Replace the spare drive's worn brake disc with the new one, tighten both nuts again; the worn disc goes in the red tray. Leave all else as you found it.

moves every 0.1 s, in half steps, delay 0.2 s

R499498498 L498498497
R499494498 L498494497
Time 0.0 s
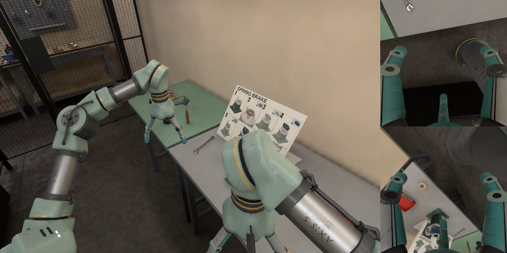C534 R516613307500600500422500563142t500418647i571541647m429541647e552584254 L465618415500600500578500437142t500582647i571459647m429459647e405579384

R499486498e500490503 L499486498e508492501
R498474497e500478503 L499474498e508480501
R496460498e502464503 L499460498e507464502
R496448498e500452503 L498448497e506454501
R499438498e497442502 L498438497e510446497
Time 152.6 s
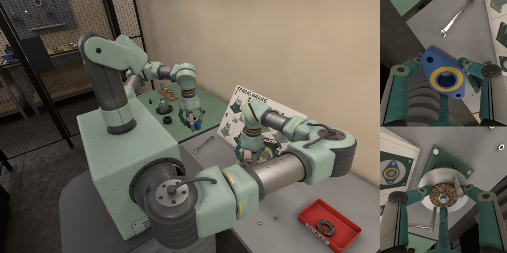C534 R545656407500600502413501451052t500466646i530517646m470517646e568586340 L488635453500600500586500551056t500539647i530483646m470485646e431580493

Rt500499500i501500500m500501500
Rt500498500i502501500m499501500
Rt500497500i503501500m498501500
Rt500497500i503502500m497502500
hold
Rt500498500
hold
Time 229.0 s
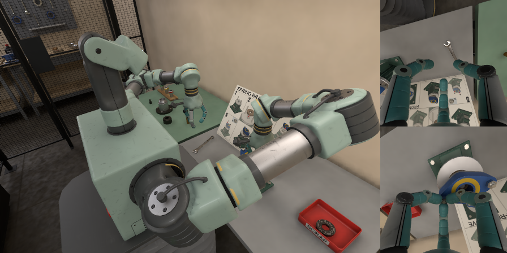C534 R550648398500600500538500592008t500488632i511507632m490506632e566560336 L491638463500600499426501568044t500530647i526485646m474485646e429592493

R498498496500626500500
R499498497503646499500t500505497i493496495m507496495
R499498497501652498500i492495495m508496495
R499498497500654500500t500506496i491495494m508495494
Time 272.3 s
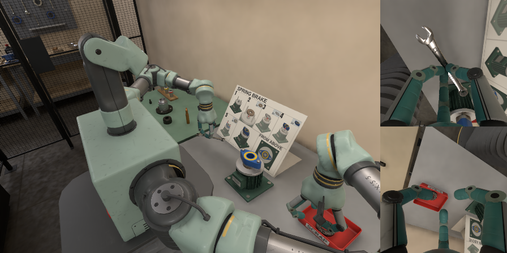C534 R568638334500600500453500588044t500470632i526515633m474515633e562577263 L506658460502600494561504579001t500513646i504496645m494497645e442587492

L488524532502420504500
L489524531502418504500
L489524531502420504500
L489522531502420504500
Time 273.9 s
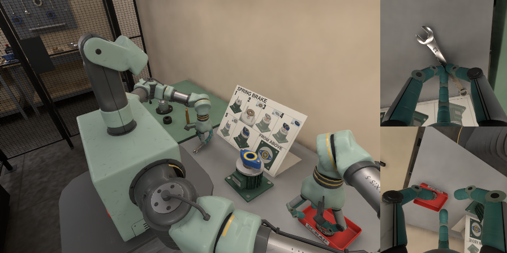C534 R568638334500600500453500588044t500470632i526515633m474515633e562577263 L501682477499600500428500570001t500513646i504496645m494497645e435603491

hold
hold
L498502499
L498504499
L498508499
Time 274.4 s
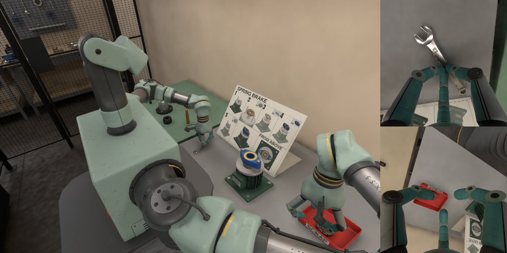C534 R568638334500600500453500588044t500470632i526515633m474515633e562577263 L501683477500600500428500570001t500513646i504496644m494497646e435604491

L498508499
L498510499
L498496499
L498496499
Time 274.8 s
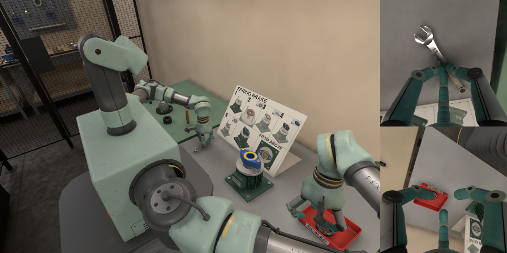C534 R568638334500600500453500588044t500470632i526515633m474515633e562577263 L501684477500600500428500569001t500513646i504496644m494497646e435604491

hold
hold
hold
hold
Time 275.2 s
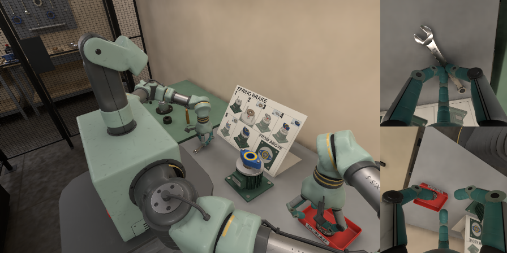C534 R568638334500600500453500588044t500470632i526515633m474515633e562577263 L501684477500600500428500570001t500513646i504496645m494497646e435604491

L498496499500500500500t500478487i478515480m525514478
Lt500488493i490508491m513507489
Lt500499499i505499500m497498499
Lt500504501i511496502m491495501
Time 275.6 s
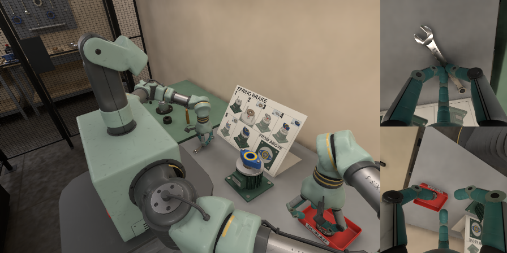C534 R568638334500600500453500588044t500470632i526515633m474515633e562577263 L501684477500600500428500569001t500513646i504496645m494497646e435604491

hold
Lt500505501
Lt500502500
hold
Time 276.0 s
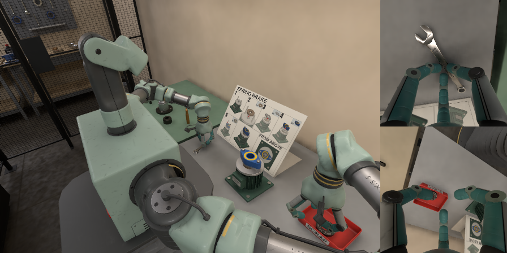C534 R568638334500600500453500588044t500470632i526515633m474515633e562577263 L501684477500600500428500570015t500516647i513493646m487493646e435604491

L498494499t500507500i507496500m493496500
L498488499t500509500i508495500m492495500
L497470498t500507500
L497444498t500506500i506496500m494496500
L496414495t500506500i506496500m494496500
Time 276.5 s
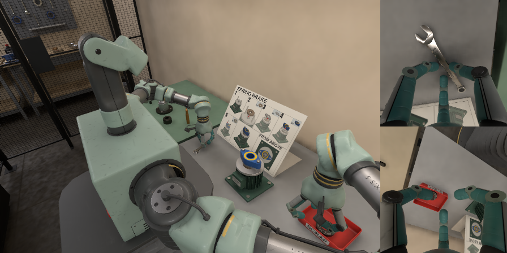C534 R568638334500600500453500588044t500470632i526515633m474515633e562577263 L501683477500600500428500570031t500524647i520489646m480489646e435603491

L493386491t500507500i506496500m494496500
L489370484t500507500i506497500m494497500
L485362479t500508500i508496500m492496500
L484364476t500507500
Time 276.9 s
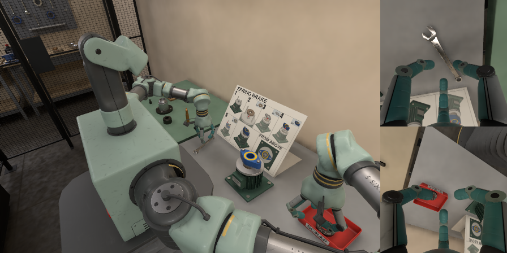C534 R568638334500600500453500588044t500470632i526515633m474515633e562577263 L501671476500600500428500570044t500530647i526485646m474485646e433598492

L483370478t500509500i508495500m492495500
L485392482t500506500
L488420486t500506500i506497500m494497500
L492452490
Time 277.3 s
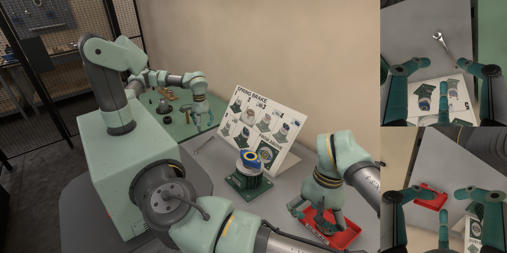C534 R568638334500600500453500588044t500470632i526515633m474515633e562577263 L498646473500600500428500569064t500541647i534480646m465480647e430586493

L496476495m498499500
Li501499500
hold
hold
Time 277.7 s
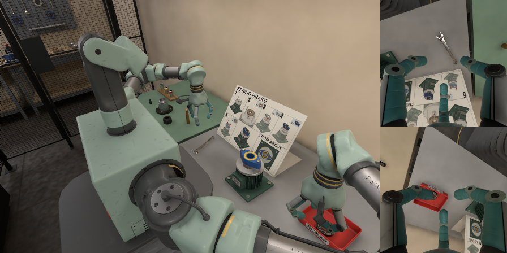C534 R568638334500600500453500588044t500470632i526515633m474515633e562577263 L497639471500600500428500569073t500545647i539478646m461478647e430584493

hold
hold
hold
hold
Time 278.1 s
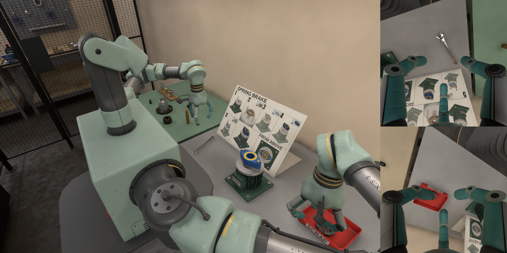C534 R568638334500600500453500588044t500470632i526515633m474515633e562577263 L497638471500600500428500570073t500545647i539478646m461478646e431584493

hold
hold
hold
hold
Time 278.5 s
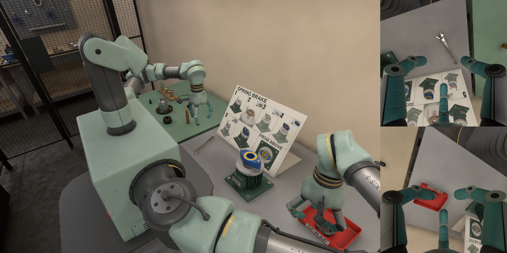C534 R568638334500600500453500588044t500470632i526515633m474515633e562577263 L497638471500600500428500570073t500545647i539478646m461478646e431584493

done
